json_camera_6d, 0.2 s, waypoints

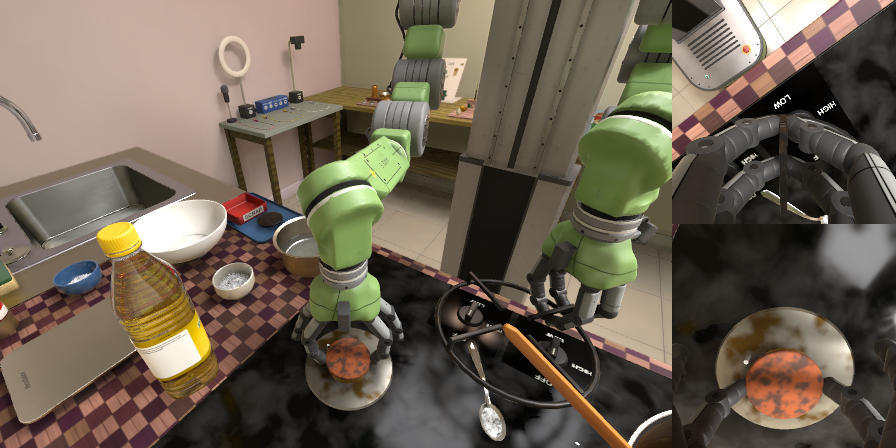R 18 186 478, 6 83 56, 100 -2 -7, 126, tips 18 -83 143, 18 79 143, -18 39 148, -18 -39 148. L 323 127 449, 10 82 57, 25 53 -81, 0, tips 19 6 146, 18 -9 146, -18 -5 145, -18 5 146. Base. Camera 444, -5 -83 -56
{"right": {"position": [0.018, 0.186, 0.478], "rotation": [0.043, -0.563, 0.826, 0.997, -0.023, -0.068], "gripper": 0.126, "thumb": [0.018, -0.083, 0.143], "index": [0.018, 0.079, 0.143], "middle": [-0.018, 0.039, 0.148], "ring": [-0.018, -0.039, 0.148]}, "left": {"position": [0.323, 0.127, 0.449], "rotation": [0.964, -0.219, 0.151, 0.248, 0.531, -0.811], "gripper": 0.000, "thumb": [0.019, 0.006, 0.146], "index": [0.018, -0.009, 0.146], "middle": [-0.018, -0.005, 0.145], "ring": [-0.018, 0.005, 0.146]}, "base": [0.000, 0.000, 0.000]}

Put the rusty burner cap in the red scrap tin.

{"right": {"position": [0.015, 0.168, 0.470], "rotation": [0.043, -0.561, 0.827, 0.997, -0.023, -0.067], "gripper": 0.126, "thumb": [0.018, -0.082, 0.143], "index": [0.018, 0.078, 0.143], "middle": [-0.018, 0.026, 0.146], "ring": [-0.018, -0.026, 0.146]}, "left": {"position": [0.323, 0.126, 0.448], "rotation": [0.964, -0.216, 0.154, 0.248, 0.530, -0.811], "gripper": 0.000, "thumb": [0.018, -0.017, 0.133], "index": [0.018, 0.025, 0.125], "middle": [-0.018, 0.024, 0.126], "ring": [-0.018, -0.026, 0.125]}, "base": [0.000, 0.000, 0.000]}
